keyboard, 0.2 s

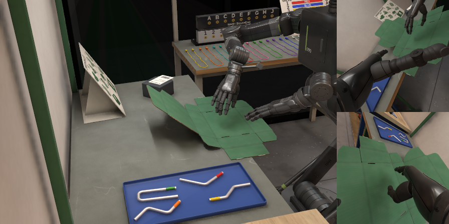R 224 726 1501, -2 100 -2, -53 -2 -85, 67, tips 21 39 117, 23 119 118, 2 125 121, -14 121 116, -36 121 88. L 332 662 1186, -14 99 6, 88 15 -46, 96, tips 122 -1 31, 26 -140 101, 4 -152 104, -17 -142 100, -36 -121 88. Base. Camera 1646, -3 44 90, 100 6 0

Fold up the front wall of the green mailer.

R> a7 f3 s1 l1 L> a8 f3 s1 l1 B 2 0 0.0
